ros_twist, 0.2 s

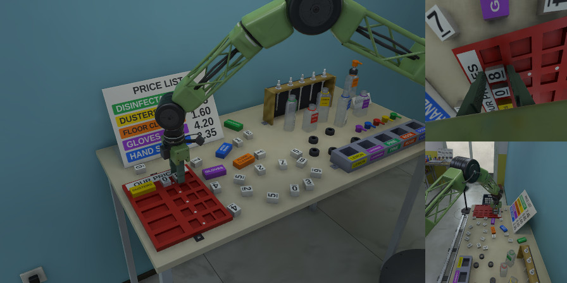R 1032 92 839, -1 0 -100, -60 80 1, 43. Base. Camera 787 985 1540, 12 -84 -52, -99 -13 -2

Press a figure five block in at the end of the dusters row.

twist: {linear: {x: -0.041, y: -0.004, z: 0.084}, angular: {x: 0.00, y: 0.00, z: 0.11}}
gripper: {position: 0.043}
cmd_vel: {linear: {x: 0.000, y: 0.000}, angular: {z: 0.00}}
